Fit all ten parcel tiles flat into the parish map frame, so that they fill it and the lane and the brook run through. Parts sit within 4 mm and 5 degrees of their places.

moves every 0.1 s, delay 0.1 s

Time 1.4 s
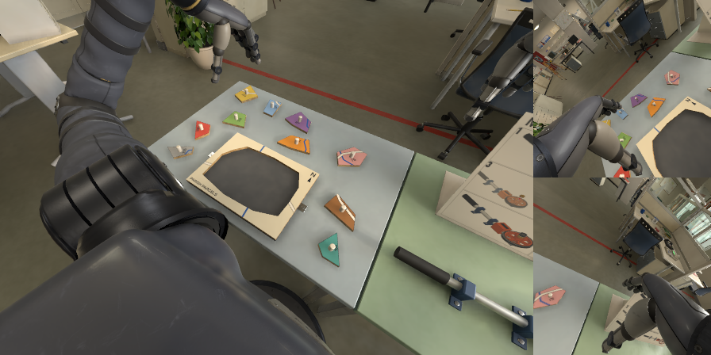C555 R596559332500600500571500571096t515488623i521606624m504606625r487607622l472604602e608530241 L482562365500600500429500429096t515512623i521394624m504394625r487393622l472396602e409569334 E545555

hold
Lm500502500
Li498500500m500519499r500511501l500502501
Li496500500m500544485r500542494l502524507
Li495500500m502556462r502564467l506554496
Lm502543456r503553448l507562468
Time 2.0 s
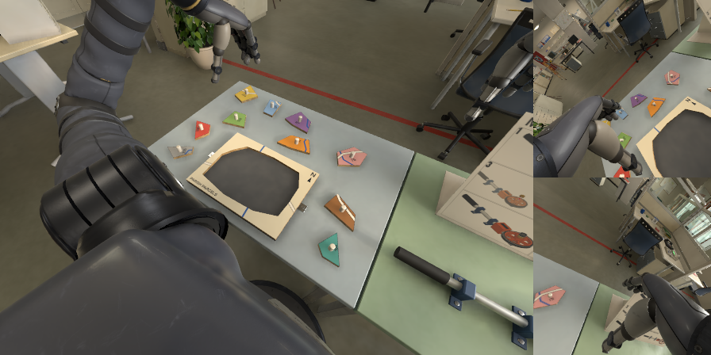C555 R596559332500600500571500571096t515488623i521606624m504606625r487607622l472604602e608530241 L482562365500600500429500429081t515512623i518394624m504437611r488435615l474421609e409569334 E545555

Li498500500m502519468r502525453l504539454
Lm501505486r501504475l501512464
Lm500501493l501500483
Lm500500495r500499497l501500495
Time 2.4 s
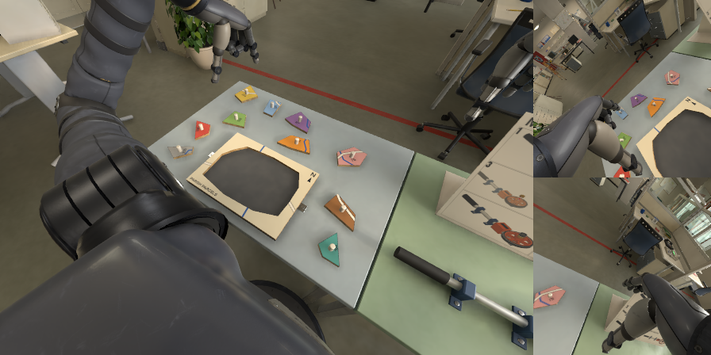C555 R596559332500600500571500571096t515488623i521606624m504606625r487607622l472604602e608530241 L482562365500600500429500429072t515512623i516395624m506457578r490460568l478461563e409569334 E545555

Rm500498500 Ll501500497
Ri498500500m500481499r500489501l500498501 Lr500500499
Ri496500500m500456485r500458494l502476507 Ll500500499
Ri495500500m502444462r502436467l506446496
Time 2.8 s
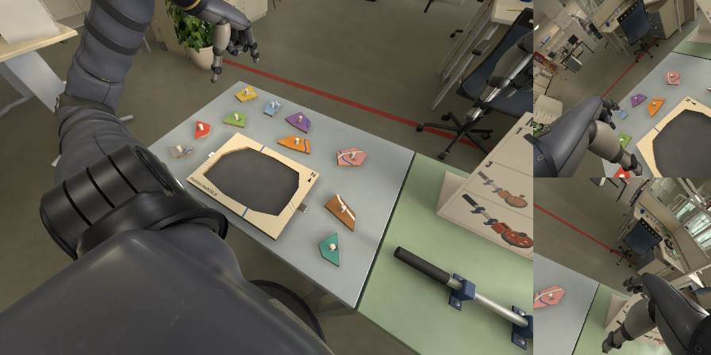C555 R596559332500600500571500571092t515488623i519606624m504586623r487592623l472599605e608530241 L482562365500600500429500429072t515512623i516395624m506456574r490460566l479461560e409569334 E545555

Rm502457456r503448447l507438468
Ri498500500m502481468r502476454l504461454
Rm501495486r501496475l502487462
Rm500499493r500500493l500501484
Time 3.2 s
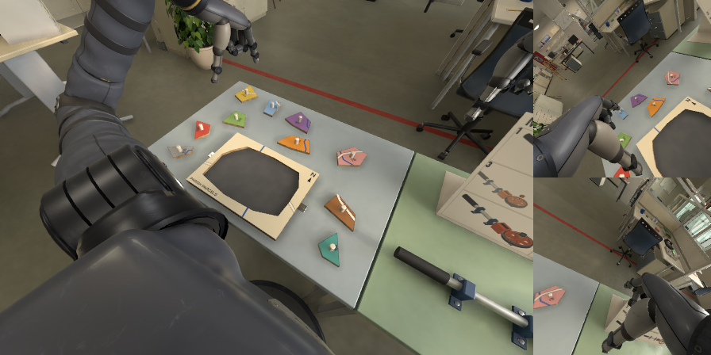C555 R596559332500600500571500571071t515488623i516605624m506544579r490540570l478539566e608530241 L482562365500600500429500429072t515512623i516395624m506456574r490460566l479461560e409569334 E545555

Rt500501500i499499500m500500495r500500496l501500495 Lt500499500i500501500
Rt500509501i499491501r500500498l501500497 L499501500t500491501i499509501
Rt500512501i500489501 L498503501t500489501i499511501
Rt500515501i500485501l500500499 L493509505500499500500t500485501i500516501
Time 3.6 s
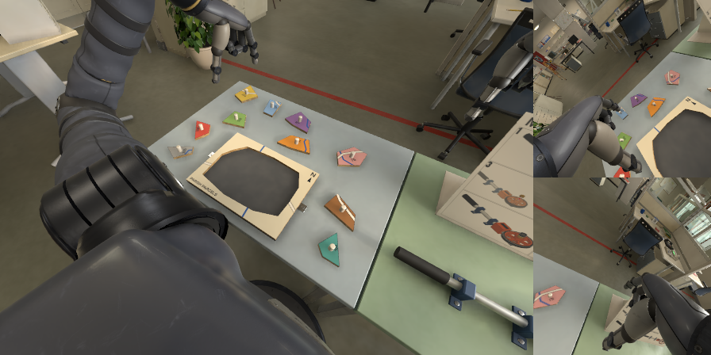C555 R596559332500600500571500571060t515495624i515597625m506544574r490540566l479539560e608530241 L482562365500600500429500429061t515505624i515403625m506456574r490460566l479461560e410570334 E545555

Rt500513500i500487500 L487517510500498500500t500487500i500514500
Rt500513500i500487500 L480528517500496500500t500487500i500513500e497530485
Rt500514500i500488500 L473537522500495500500t500487500i500512500e496536478
Rt500513500i500488500 L468543525500495500500t500487500i500513500e499541474
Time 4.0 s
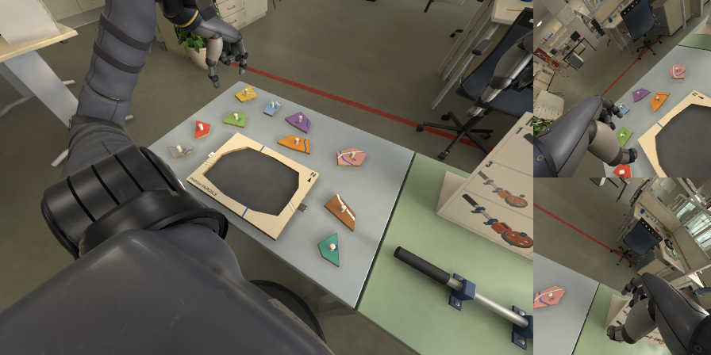C555 R596559332500600500571500571036t515511624i515581625m506544574r490540566l479539560e607530241 L474573372500600500433500426037t515489624i515419625m506456574r490460566l479461560e409583328 E545555

Rt500511500i500488500 L466546526500494500500t500489500i500512500e501539473
Rt500509500i500489500 L465548527501494501500t500491500i500511500
Rt500508500i500495500 L465548528501494501500t500492500i500504500
Rt500502500i500496500 L465548528500494501500t500499500i500502500
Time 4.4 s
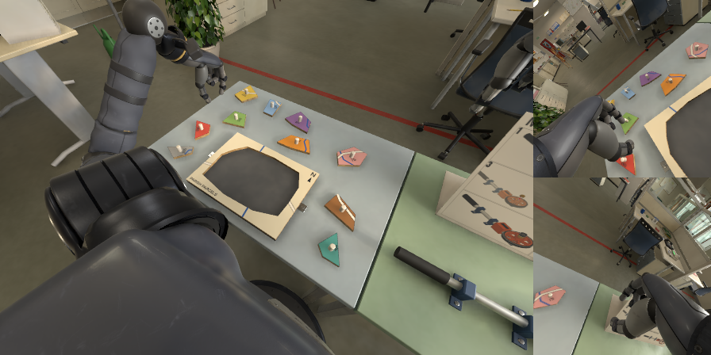C555 R596559332500600500571500571017t515524624i515568625m506544574r490540566l479539560e608530241 L459594383501600500440500420018t515477624i515432625m506456574r490460566l479461560e410598316 E545555

Rt500503500 L465548528500494501500t500498499i500505499m500500499r500500499l500500499
Ri500496499 L466546527501494501500t500497500i500502500m501500500r500499500
Rt500505499i500494499m500500497r500501498l501500498 L467545526501495500500t500497500i500502500m500500499r500500499
Rt500502500i500498500m501500500r500501500l501500500 L472538523501495500500t500495499i500503499m500500497r500500498l501500498
